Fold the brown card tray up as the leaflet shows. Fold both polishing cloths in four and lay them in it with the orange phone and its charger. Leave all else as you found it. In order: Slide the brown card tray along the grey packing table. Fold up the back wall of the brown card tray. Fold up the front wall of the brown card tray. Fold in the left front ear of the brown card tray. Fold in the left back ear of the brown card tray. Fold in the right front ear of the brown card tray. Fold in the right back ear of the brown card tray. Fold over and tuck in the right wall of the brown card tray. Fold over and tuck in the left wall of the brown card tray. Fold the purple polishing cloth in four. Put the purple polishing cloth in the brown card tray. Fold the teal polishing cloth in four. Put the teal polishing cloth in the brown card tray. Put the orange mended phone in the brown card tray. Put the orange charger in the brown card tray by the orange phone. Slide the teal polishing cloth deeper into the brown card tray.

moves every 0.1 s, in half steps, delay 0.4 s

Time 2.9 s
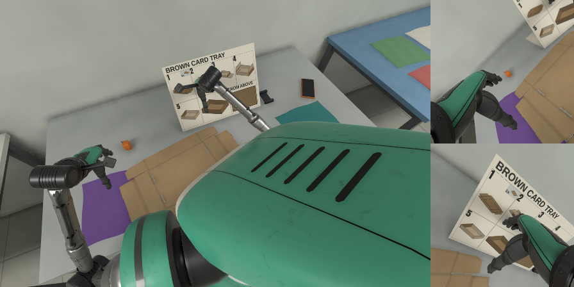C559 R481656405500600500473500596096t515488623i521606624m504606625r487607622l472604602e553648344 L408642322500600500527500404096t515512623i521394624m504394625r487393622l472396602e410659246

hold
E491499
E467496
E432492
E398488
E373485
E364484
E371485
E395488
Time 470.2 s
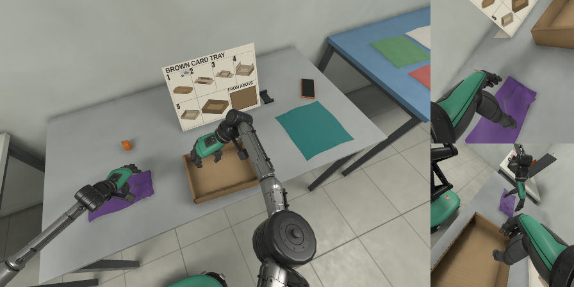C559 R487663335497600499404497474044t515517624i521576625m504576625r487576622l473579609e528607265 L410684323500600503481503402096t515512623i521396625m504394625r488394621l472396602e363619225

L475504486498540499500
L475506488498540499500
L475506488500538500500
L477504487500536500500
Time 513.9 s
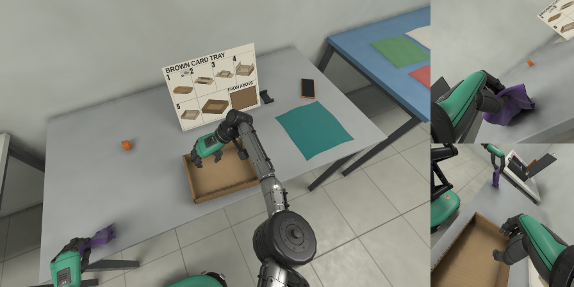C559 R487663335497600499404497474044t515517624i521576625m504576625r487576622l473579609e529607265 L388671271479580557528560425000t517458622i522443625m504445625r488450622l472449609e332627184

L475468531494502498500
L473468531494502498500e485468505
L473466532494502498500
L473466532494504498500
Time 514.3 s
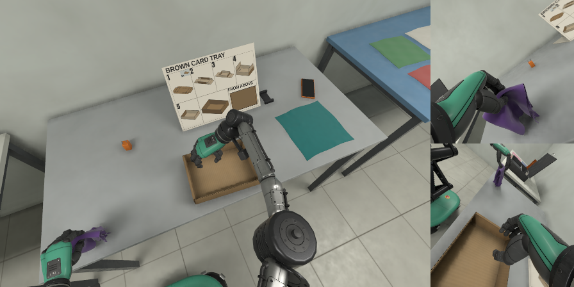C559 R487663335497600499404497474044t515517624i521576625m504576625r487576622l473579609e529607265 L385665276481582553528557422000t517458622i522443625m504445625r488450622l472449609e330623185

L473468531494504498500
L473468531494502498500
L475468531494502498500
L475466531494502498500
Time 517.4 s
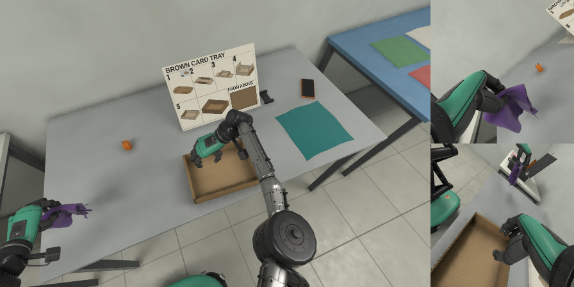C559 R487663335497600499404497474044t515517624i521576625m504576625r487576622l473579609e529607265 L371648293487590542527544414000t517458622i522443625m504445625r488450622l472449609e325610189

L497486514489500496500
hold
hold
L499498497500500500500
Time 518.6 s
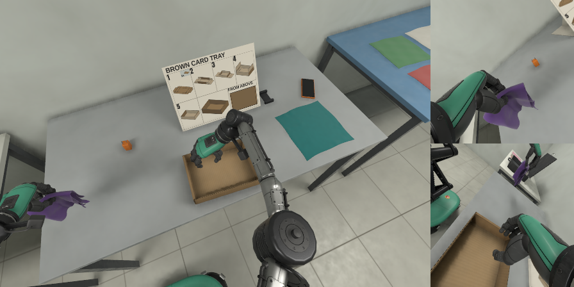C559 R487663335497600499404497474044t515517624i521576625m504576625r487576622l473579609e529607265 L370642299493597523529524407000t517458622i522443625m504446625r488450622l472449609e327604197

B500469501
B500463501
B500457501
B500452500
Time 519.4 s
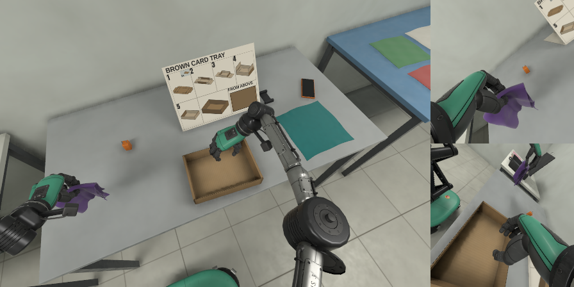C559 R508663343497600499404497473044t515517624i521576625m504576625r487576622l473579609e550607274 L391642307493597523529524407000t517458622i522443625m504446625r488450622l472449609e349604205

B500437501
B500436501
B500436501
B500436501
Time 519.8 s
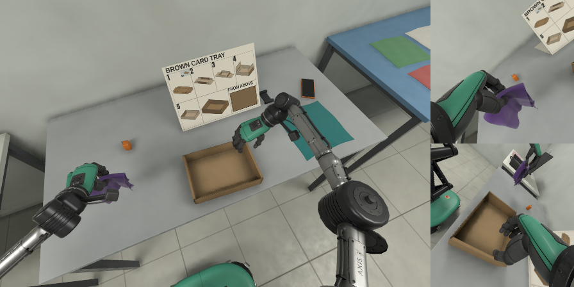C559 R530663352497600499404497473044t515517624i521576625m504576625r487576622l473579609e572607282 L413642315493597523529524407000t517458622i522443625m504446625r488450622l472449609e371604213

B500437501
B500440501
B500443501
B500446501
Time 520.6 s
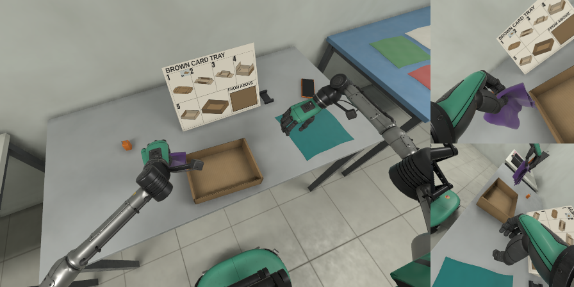C559 R579663370497600499404497472044t515517624i521576625m504576625r487576622l473579609e618607300 L462642333493597523530524408000t517458622i522443625m504446625r488450622l472449609e418604230

B500473501
B500479500
B500486500
hold
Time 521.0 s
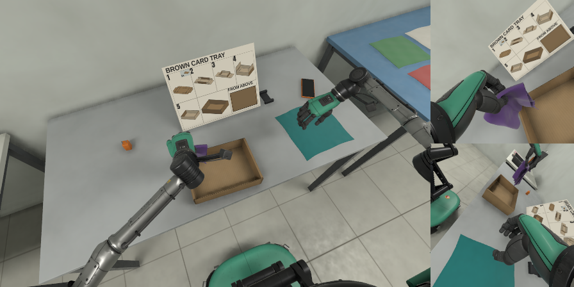C559 R592663375497600499404496472044t515517624i521576625m504576625r487576622l473579609e634607306 L475642338493597523530524408000t517458622i522443625m504446625r488450622l472449609e433604236

hold
hold
hold
hold
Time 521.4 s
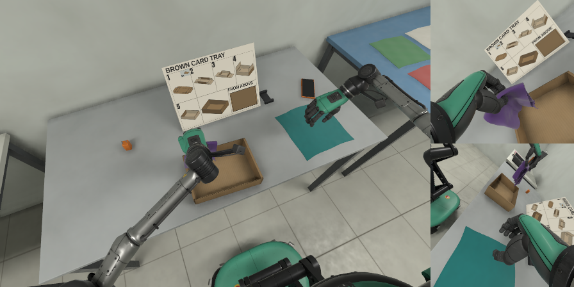C559 R598663378496600499404496472044t515517624i521576625m504576625r487576622l473579609e639607309 L481642340492597523530524408000t517458622i522443625m504446625r488450622l472449609e439604238

hold
hold
hold
hold
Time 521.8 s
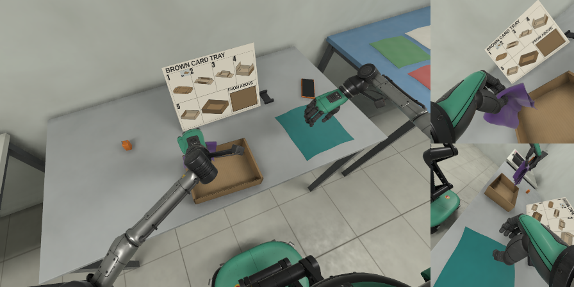C559 R597663377497600499404497472044t515517624i521576625m504576625r487576622l473579609e639607309 L480642340493597523530524408000t517458622i522443625m504446625r488450622l472449609e439604238

hold
hold
hold
hold
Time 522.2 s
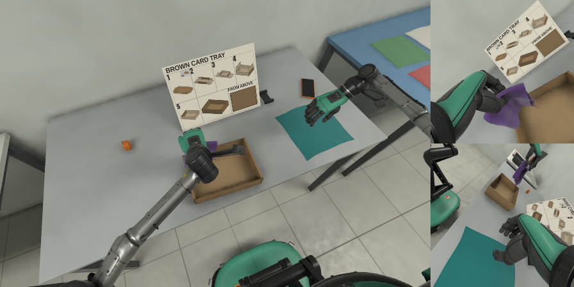C559 R597663377497600499404497472044t515517624i521576625m504576625r487576622l473579609e639607309 L480642340493597523530524408000t517458622i522443625m504446625r488450622l472449609e439604238

hold
hold
L504500500500508500500
L510500502500514500500
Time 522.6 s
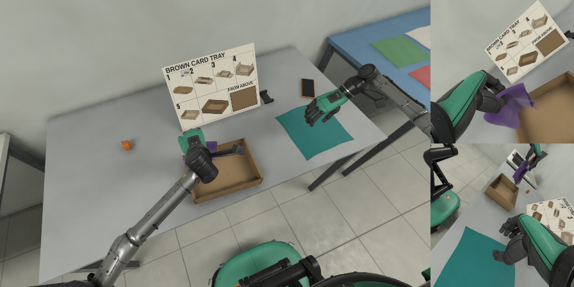C559 R597663378497600499404497472044t515517624i521576625m504576625r487576622l473579609e639607309 L480642340493597523530524408000t517458622i522443625m504446625r488450622l472449609e439604238

L514500503500520500500
L516502504500522500500
L518502503499526502500
L520502504497528501500
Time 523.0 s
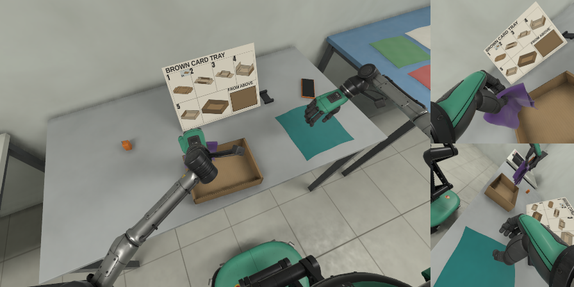C559 R597663378497600499404497472044t515517624i521576625m504576625r487576622l473579609e639607309 L481642340494597523525524406000t517458622i522443625m504446625r488450622l472449609e439604237

L522500504498530499500m500506498
L522502504500530500500
L524502505500532500500
L524502505498534499500t500485494i498512496r500501500
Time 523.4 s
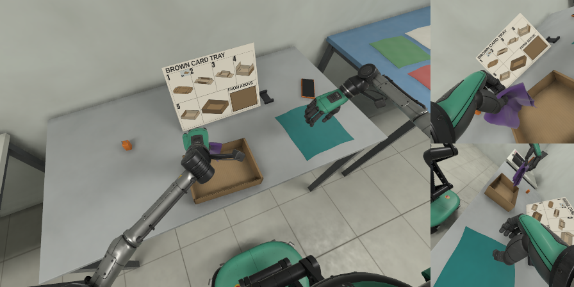C559 R597663377497600499404497472044t515517624i521576625m504576625r487576622l473579609e639607309 L485643341498597523506523403000t517458622i522443625m504446625r488450622l472449609e439604237

L526502506498536499500
L526504506499538502500
L528504506499538502500t501484493i500513495m500506497l500501500e505488515
L528502506498538499500i500513495
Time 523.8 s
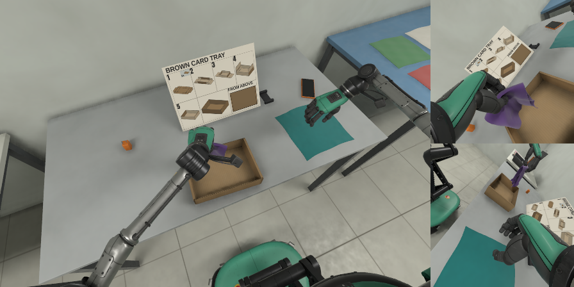C559 R597663377497600499404497472044t515517624i521576625m504576625r487576622l473579609e639607309 L490643342502597523486523404000t517458622i522443625m504447625r488450622l472449609e438603237

L528502506498538499500
L528502506500540500500r500501500
L528502506499540502500m501505498
L528502506499540502500
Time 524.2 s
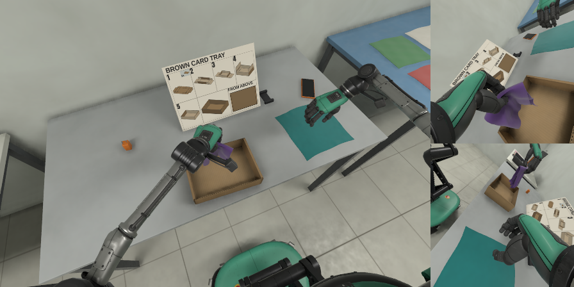C559 R597663378497600499404497472044t515517624i521576625m504576625r487576622l473579609e639607309 L496644344507598520461521410000t517458623i522444626m504448625r488451622l472449609e440601240

L529502507497538501500
L528502506498538499500
L528504507498538499500
L528504506500538500500
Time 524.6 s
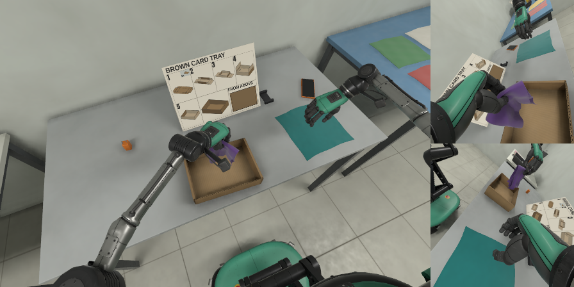C559 R597663377497600499404497472044t515517624i521576625m504576625r487576622l473579609e639607308 L502645345512598516435520426000t517458623i522444626m504448625r488452622l472449609e443602245

L527502508499536502500
L526502506499534502500e533500537
L526500506500534500500e535498537
L524500505500532500500
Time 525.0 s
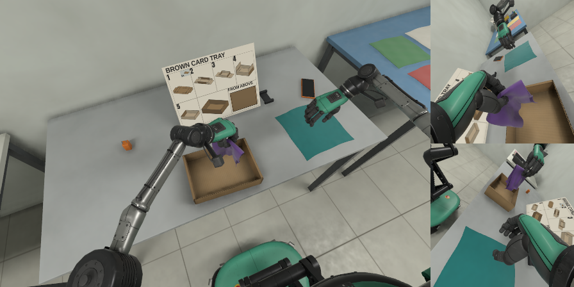C559 R597663377497600499404497472044t515517624i521576625m504576625r487576622l473579609e639607309 L507645346515598512420520443000t517458623i522444626m504448625r488452622l472449609e448605251

L521502506499530502500
L521502506499528502500
L519502505497526501500
L517500505497524501500
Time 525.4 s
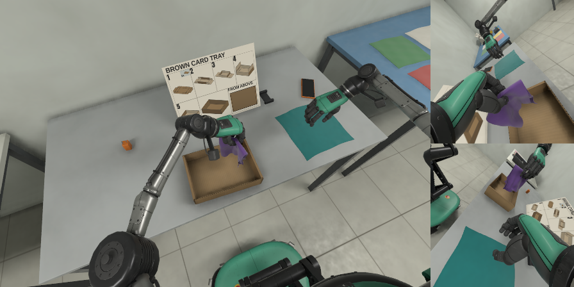C559 R597663378497600499404497472044t515517624i521576625m504576625r487576622l473579609e639607309 L512646347517598508409519464000t517458623i522444626m504448625r488452622l472449609e456606259

L516500504499522502500
L514500503500518500500
L508500501500512500500
hold
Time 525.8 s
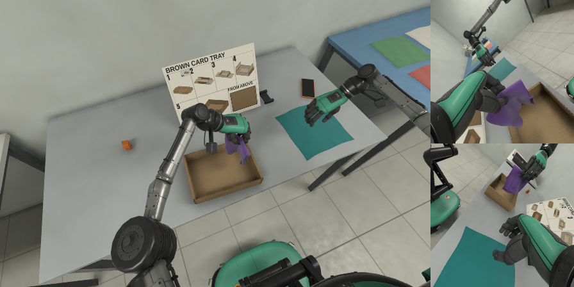C559 R597663378497600499404497472044t515517624i521576625m504576625r487576622l473579609e639607309 L517647348517598503403518483000t517458623i522444626m504448625r488452622l472449609e464605265

hold
hold
hold
L500500500
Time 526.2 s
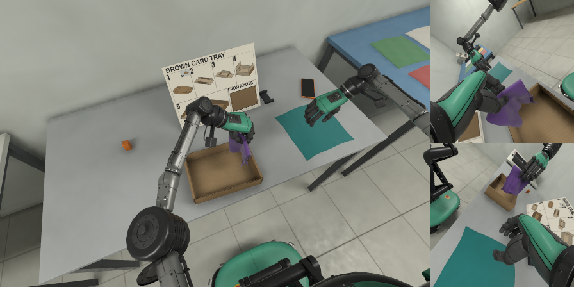C559 R597663378497600499404497472044t515517624i521576625m504576625r487576622l473579609e639607309 L519647349518598502402518490000t517458623i522444626m504448625r488452622l472449609e468605268

hold
hold
hold
hold
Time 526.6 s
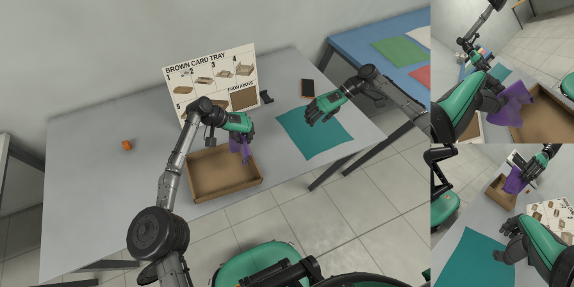C559 R597663378497600499404497472044t515517624i521576625m504576625r487576622l473579609e639607309 L518647349517598502402518490000t517458623i522444626m504448625r488452622l472449609e468605268

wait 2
L503512499500498500500
L503526497500494500500
L505534498501492498500
L505534498501492498500
L505532498501492498500
L506534496501494498500
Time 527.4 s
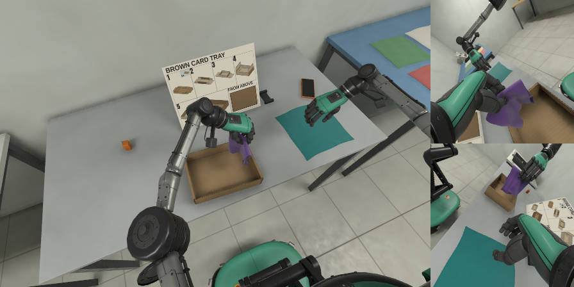C559 R597663378497600499404497472044t515517624i521576625m504576625r487576622l473579609e639607309 L519649349517598502402518488000t517458623i522444626m504448625r488452622l472449609e468606268

L506532496501494498500e494512493
L505532498501492498500
L499524497501494498500
L495520496501496496500
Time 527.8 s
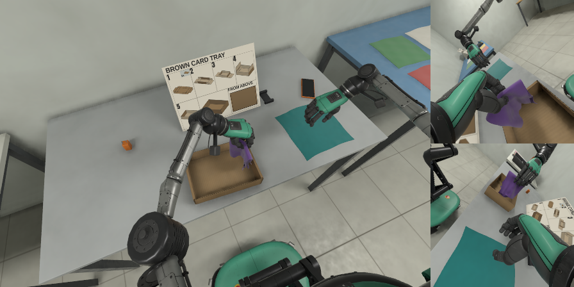C559 R597663378497600499404497472044t515517624i521576625m504576625r487576622l473579609e639607309 L520656348519598503403519483000t517458623i522444626m504448625r488452622l472449609e467610266

L493516495502498494500
L491516494502498494500
L491516496501498496500
L491516496500498496500
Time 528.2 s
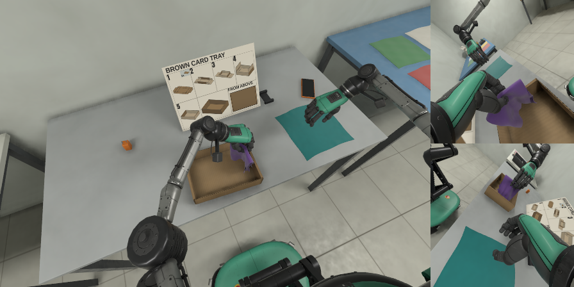C559 R597663378497600499404497472044t515517624i521576625m504576625r487576622l473579609e639607308 L520662348520598505404520479000t517458623i522444626m504448625r488452622l472449609e466613264

L493516497500498496500
L491516496502498494500
L489518496502498494500
L485520494503498493500
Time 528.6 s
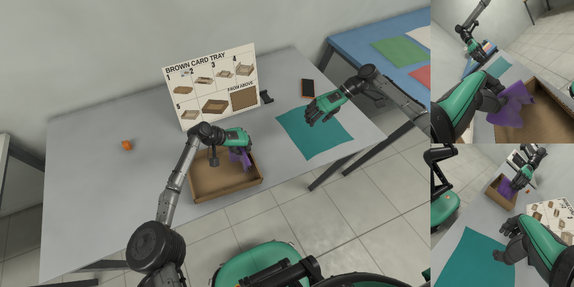C559 R597663377497600499404497472044t515517624i521576625m504576625r487576622l473579609e639607308 L518665347523597506405524478000t517458623i522444626m504448625r488452622l472449609e465615262

L483520493501500492500
L483520493502500490500
L484520496502500490500
L485522494501500492500
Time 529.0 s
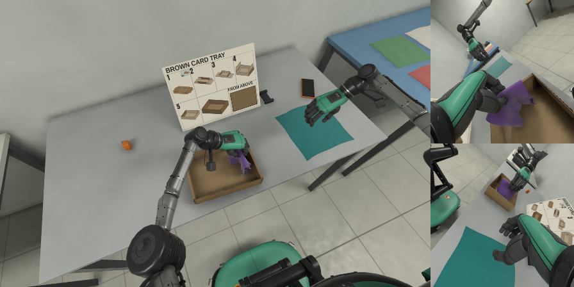C559 R597663378497600499404497472044t515517624i521576625m504576625r487576622l473579609e639607308 L516669346527596507407528477000t517458623i522444626m504448625r488452622l472449609e464618260

L484520496503500493500
L483520493503500493500
L483520495502500490500
L483520495501500492500
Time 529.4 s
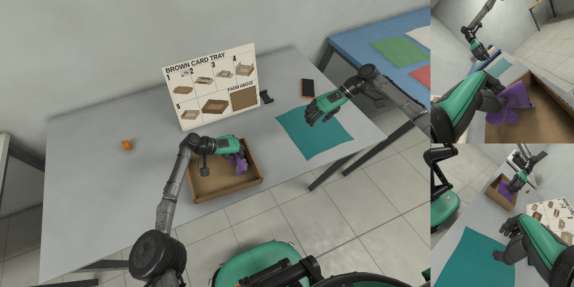C559 R597663378497600499404497472044t515517624i521576625m504576625r487576622l473579609e639607308 L513673345533594508409534478000t517458623i522444626m504448625r488452622l472449609e465621259

L485520494501500492500
L485518494503500493500
L484518496503500493500
L483518495503500493500
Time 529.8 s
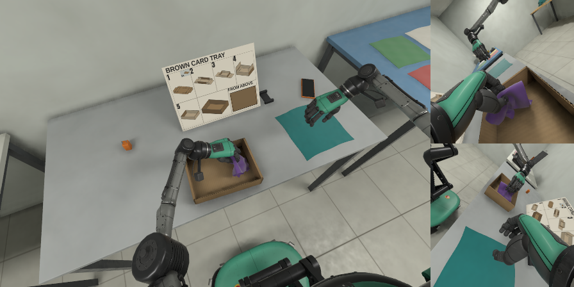C559 R597663377497600499404497472044t515517624i521576625m504576625r487576622l473579609e639607308 L510678344539592510411540478000t517458623i522444626m504448625r488452622l472449609e466624258

L483518495501500492500
L483520493500500494500
L484518496502500494500
L483518495503500493500
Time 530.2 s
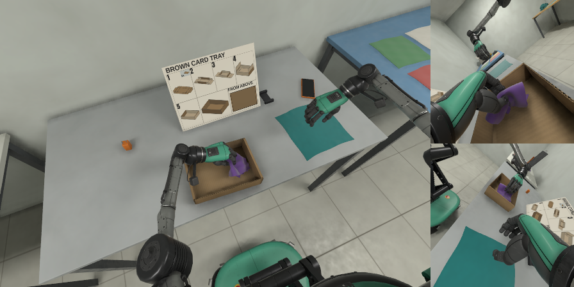C559 R597663377497600499404497472044t515517624i521576625m504576625r487576622l473579609e639607308 L507681344544589511413545479000t517458623i522444626m504448625r488452622l472449609e468626258

L483520495501500492500
L485518494501500492500
L491510496
hold
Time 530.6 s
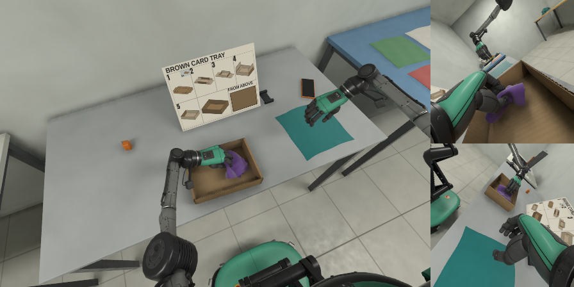C559 R597663378497600499404497472044t515517624i521576625m504576625r487576622l473579609e639607308 L503685343548587512416550479000t517458623i522444626m504448625r488452622l472449609e471627259

hold
hold
hold
hold
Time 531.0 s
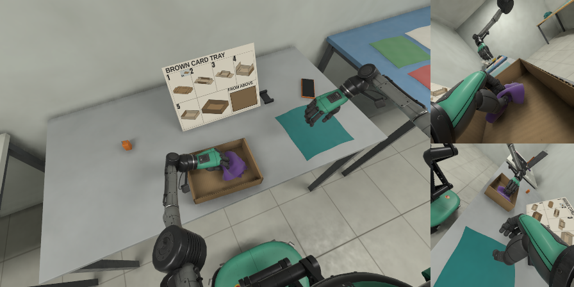C559 R597663377497600499404497472044t515517624i521576625m504576625r487576622l473579609e639607308 L501688342552585513418553480000t517458623i522444626m504448625r488452622l472449609e475626262

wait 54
L493500497
L487502495499496502500
L483502493
L482504491499494502500
L484502492499494502500
L484504492501494503500
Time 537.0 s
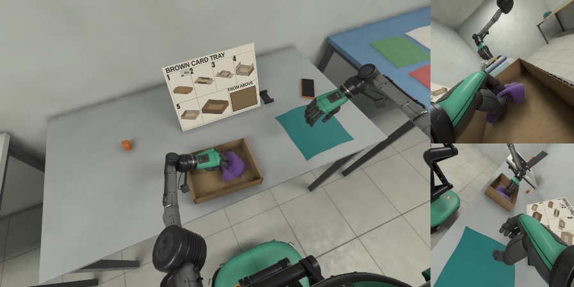C559 R597663378497600499404497472044t515517624i521576625m504576625r487576622l473579609e639607308 L500688342551585513418553479000t517458623i522444626m504448625r488452622l472449609e474626261

L483502493501496503500
L484502492499496502500
hold
hold
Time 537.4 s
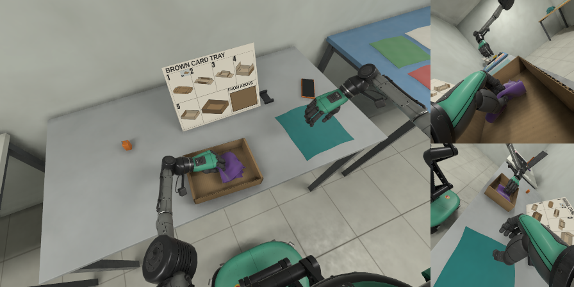C559 R597663377497600499404497472044t515517624i521576625m504576625r487576622l473579609e639607308 L496689340549586515418551475000t517458623i522444626m504448625r488452622l472449609e468628256

L500500500
hold
hold
L500498500499500502500
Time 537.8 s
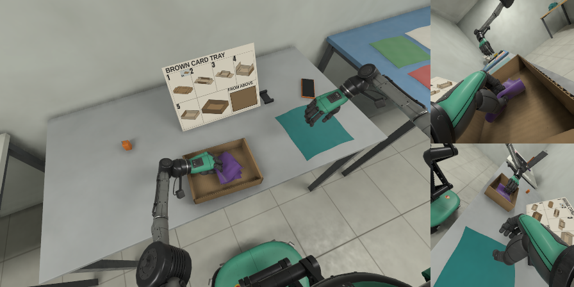C559 R597663377497600499404497472044t515517624i521576625m504576625r487576622l473579609e639607308 L494689339548586515418550474000t517458623i522444626m504448625r488452622l472449609e466629254

Lt499490496i499509496m500501498r500496500l500497500e490494498
L500498500499500502500t498502500i499500499m500495500r499489501l499492500
L500498500499500502500t498510502i499495500m500490501r500490500l500487500
L502498501499500502500t498512502i499494500m500491501r500489500l500490500
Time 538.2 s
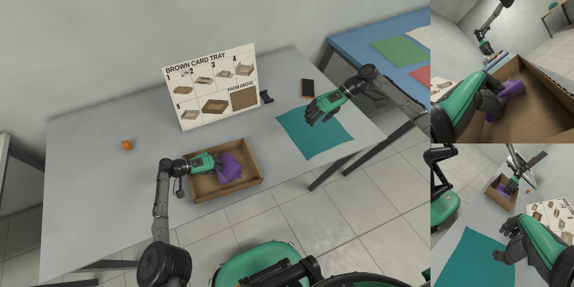C559 R597663378497600499404497472044t515517624i521576625m504576625r487576622l473579609e639607309 L494689339548587515417550474000t517458623i522444626m504448625r488452622l472449609e466629254

Lt499510502l501493500
L501498498500500504500t500504501i500498500
L501496498t500502500i500499500m500499500r500498500l500497500
L496492499497498507500t500504500i500495500m500495500r500495500l500494500
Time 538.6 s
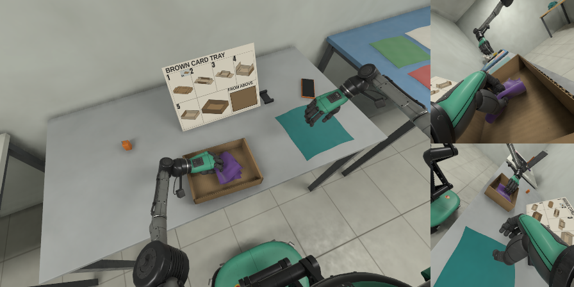C559 R597663378497600499404497472044t515517624i521576625m504576625r487576622l473579609e639607309 L494689339546587515417549473014t515467624i521439625m504438626r487440622l472437609e465628254

L494488498496498509500l500495500
L493486497496498511500
L491486496496496511500
L492484499495496513500
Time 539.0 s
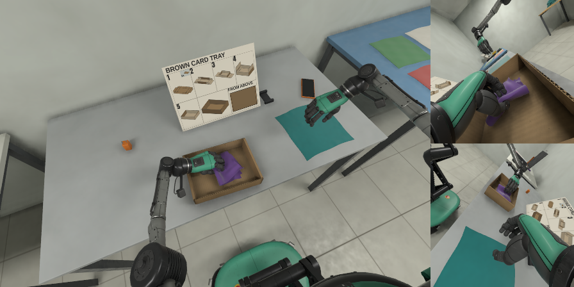C559 R597663378497600499404497472044t515517624i521576625m504576625r487576622l473579609e639607309 L494688339543589514415546473019t515471625i521436625m504436626r487436622l472433609e463628253

L493484497495496513500t500502500i500499500m500499500r500498500l500499500
L496482499497498512500t500507500i500493500m500493500r500493500l500493500
L499482497496498509500
L500480500496498511500
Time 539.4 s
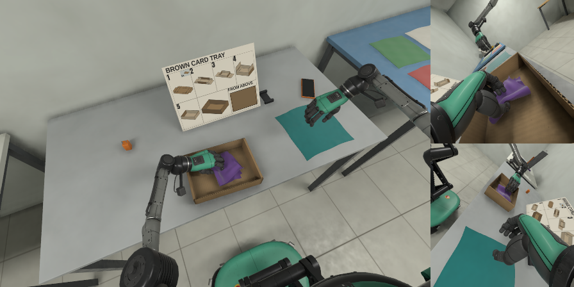C559 R597663377497600499404497472044t515517624i521576625m504576625r487576622l473579609e639607309 L492686339535593512413538469026t515473625i521433625m504433626r487432622l472430609e458626250

L500480500496498511500
L500480500496498511500
L500480500496498511500
L502476501496498511500
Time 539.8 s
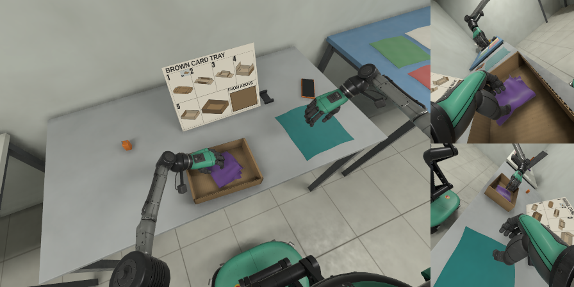C559 R597663377497600499404497472044t515517624i521576625m504576625r487576622l473579609e639607309 L491682338528596510410530467039t515480625i521426626m504426626r487426622l472424609e455623249

L500478500496498511500
L500480500496498511500
L500482500496498509500
L500488500
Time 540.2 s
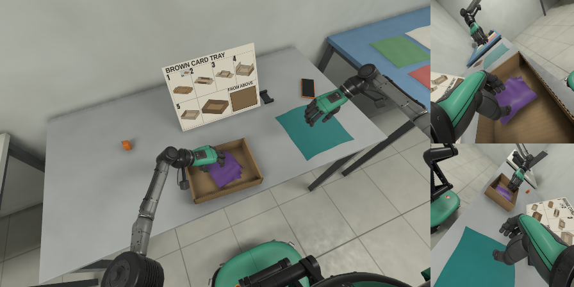C559 R597663377497600499404497472044t515517624i521576625m504576625r487576622l473579609e639607309 L491678338520598508409521465040t515480625i521426626m504426626r487425622l472423609e452620249

L500494500499500502500
hold
hold
hold
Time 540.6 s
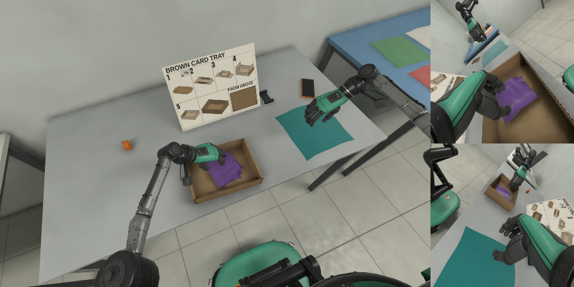C559 R597663377497600499404497472044t515517624i521576625m504576625r487576622l473579609e639607309 L491675338513599506408515463040t515480625i521426626m504426626r487425622l472423609e451617249

Lt515494500i501490500m500495501r500499500
Lt540475493i502468496m500474503r499488501l499496500
Lt552453477i504447484m500451497r498462497l496487498
Lt538438461i505448476m500437482r496444486l491468489
Lt503437454i504463476m501447473r496446476l490464482
Lt488459469l492470480
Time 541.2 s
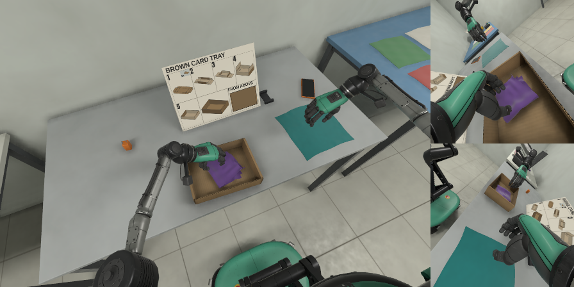C559 R597663378497600499404497472044t515517624i521576625m504576625r487576622l473579609e639607309 L491674338513599506408514463041t523478625i521420626m504423626r487425622l472423609e451617249

Lt488482487i500496496m501493494r499491492l497489491
Lt495498500i496511511m500510508r500502502l499496496
Lt497513509i491540526m499550523r501523515l501508506
Lt489527513i491570527m500591502r504572513l505537515
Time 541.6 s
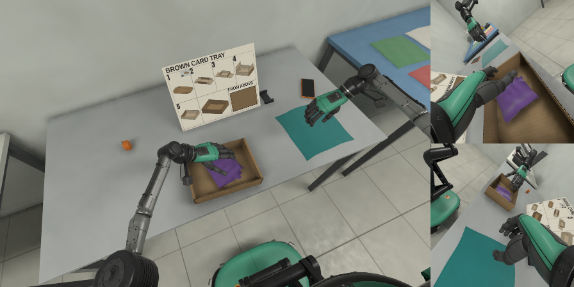C559 R597663378497600499404497472044t515517624i521576625m504576625r487576622l473579609e639607309 L491674338513599506408514463036t568408582i526361601m504353608r483364606l463389596e451617249

Lt478540508i495578514m501590467r507594477l513572498
Lt467545496m502556452r506572450l515568469
Lt476532494i501524497r504529453l506542460
Lt486516494i500505499m501503489l505510470
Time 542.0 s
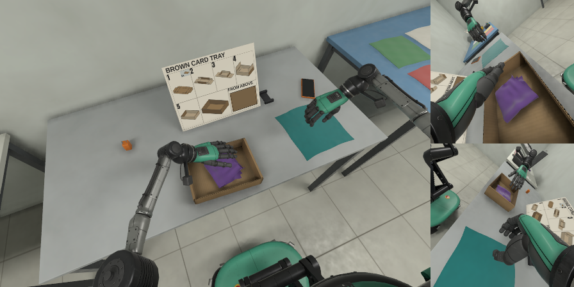C559 R597663378497600499404497472044t515517624i521576625m504576625r487576622l473579609e639607309 L491674338513599506408514463000t555410585i518396624m504400626r484388618l463393598e451617249

Lt494504497i500502500m501501494r500500494
L503500499t498502499i500503499r500500497l501500495
L517504496t498503499i500504499m500500497l501500498
L531508493500502500500i500503499
